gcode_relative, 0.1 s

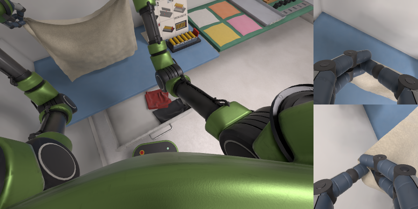R 835 22 1253, 68 25 -69, -73 11 -68, 0, tips 0 -3 142, 12 0 144, -12 2 146. L 684 467 1252, 71 26 -65, 54 -79 28, 0, tips 0 1 140, 12 -1 143, -12 -6 145. Base. Head -9 66. Camera 94 -7 1544, 40 -6 -91, -15 -99 0

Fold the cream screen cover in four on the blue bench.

T1 G91 G1 X8.6 Y3.4 Z-0.5 A0.2 B-0.9 C0.2 S0.0
T2 G91 G1 X8.2 Y3.4 Z-1.5 A0.1 B-0.5 C-0.4 S0.0
